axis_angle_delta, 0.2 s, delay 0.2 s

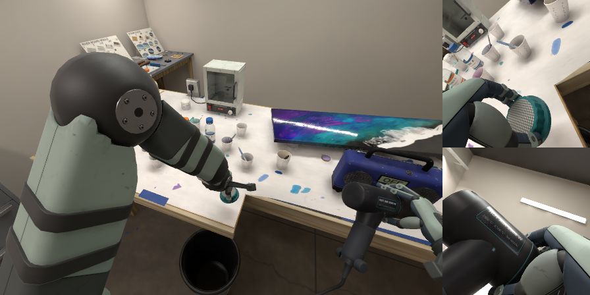R 512 -279 1060, 55 59 -59, 73 0 68, 59, tips 12 5 104, 20 82 106, 3 72 105, -12 68 104. L 499 115 956, -3 -16 -99, -96 -29 7, 49, tips 14 -12 105, 20 -74 107, 5 -73 105, -9 -36 47. Base. Head 18 40. Camera 134 23 1467, 73 24 -64, 31 -95 0

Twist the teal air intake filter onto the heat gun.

right position: 0.1 0.0 0.1; rotation: 0.24 0.97 -0.07 0.6; gripper: 4.4; thumb: 0.6 5.1 -1.8; index: -0.3 -2.4 0.2; middle: 0.1 -1.3 -0.2; ring: 0.1 -0.8 -0.1
left position: -1.1 -4.9 4.1; rotation: -0.88 0.12 0.45 16.7; gripper: 3.4; thumb: 0.0 -2.5 -0.6; index: 0.0 0.5 0.0; middle: 0.0 2.1 -0.5; ring: 0.0 0.0 0.1
base: 0.0 0.0 0.0
